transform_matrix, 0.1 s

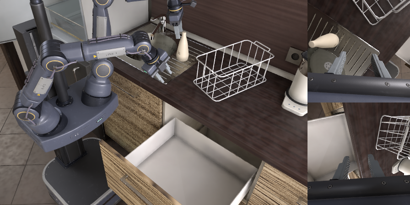R 438 262 604, 13 48 -87, 9 86 50, 40. L 286 539 645, 12 15 -98, 49 -87 -7, 56. Camera 1069 -481 1318, -51 54 -67, 73 68 0
right matrix: -0.988 0.087 0.129 0.438 0.139 0.865 0.483 0.262 -0.069 0.495 -0.866 0.604; gripper: 0.040
left matrix: 0.865 0.487 0.122 0.286 0.469 -0.870 0.152 0.539 0.180 -0.074 -0.981 0.645; gripper: 0.056

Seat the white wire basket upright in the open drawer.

right matrix: -0.981 0.102 0.167 0.439 0.185 0.768 0.613 0.309 -0.065 0.632 -0.772 0.601
left matrix: 0.771 0.621 0.142 0.318 0.590 -0.781 0.206 0.560 0.239 -0.075 -0.968 0.641
